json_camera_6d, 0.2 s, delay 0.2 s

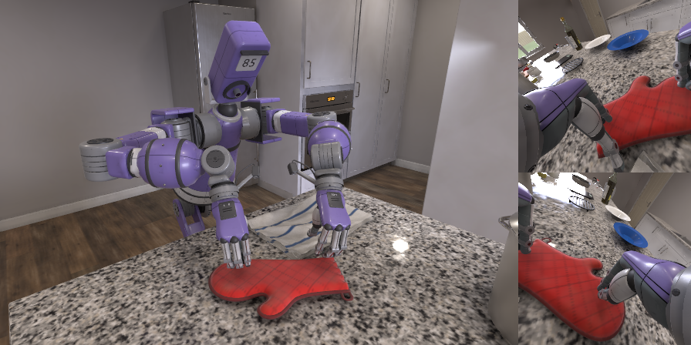R -33 191 679, 15 92 36, 14 34 -93, 0, tips 15 41 124, 21 51 126, 4 49 125, -12 51 122. L 138 177 699, -15 95 28, -18 -30 94, 57, tips 15 26 114, 20 -44 123, 4 -49 124, -13 -51 122. Camera 476, -2 -94 -34
{"right": {"position": [-0.033, 0.191, 0.679], "rotation": [0.978, -0.193, 0.077, 0.140, 0.336, -0.931], "gripper": 0.000, "thumb": [0.015, 0.041, 0.124], "index": [0.021, 0.051, 0.126], "middle": [0.004, 0.049, 0.125], "ring": [-0.012, 0.051, 0.122]}, "left": {"position": [0.138, 0.177, 0.699], "rotation": [-0.973, -0.089, -0.215, -0.179, -0.302, 0.936], "gripper": 0.057, "thumb": [0.015, 0.026, 0.114], "index": [0.020, -0.044, 0.123], "middle": [0.004, -0.049, 0.124], "ring": [-0.013, -0.051, 0.122]}}

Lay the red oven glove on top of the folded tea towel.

{"right": {"position": [-0.036, 0.201, 0.683], "rotation": [0.983, -0.181, 0.036, 0.094, 0.323, -0.942], "gripper": 0.096, "thumb": [0.014, -0.023, 0.116], "index": [0.023, 0.115, 0.117], "middle": [0.004, 0.116, 0.118], "ring": [-0.016, 0.119, 0.113]}, "left": {"position": [0.134, 0.190, 0.695], "rotation": [-0.980, -0.107, -0.165, -0.125, -0.306, 0.944], "gripper": 0.096, "thumb": [0.015, 0.026, 0.115], "index": [0.022, -0.110, 0.121], "middle": [0.003, -0.111, 0.121], "ring": [-0.014, -0.108, 0.119]}}
